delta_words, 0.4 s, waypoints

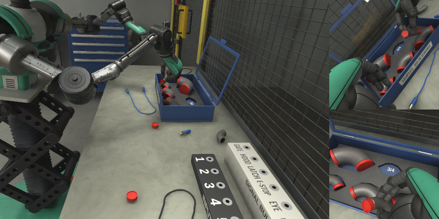R 24 316 957, -35 80 49, 93 36 7, 13, tips 11 35 123, 24 61 125, 8 64 127, -10 43 56, -22 42 51. L -114 258 1131, 4 100 -7, -95 6 31, 32, tips 15 -23 125, 24 -71 125, 6 -70 125, -10 -40 66, -22 -39 60. Base. Camera 462, 2 45 89, 100 -5 0

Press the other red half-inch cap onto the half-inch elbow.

R right 69 down 6 near 44 tipnear 18 ccw 4 tipright 19 close 12t506527488i498488495m498483493r500500500l501499501 L left 13 down 6 away 26 tipaway 4 cw 1 tipleft 2 open 1t500500500i500500500r500500500l500500500 B500500500
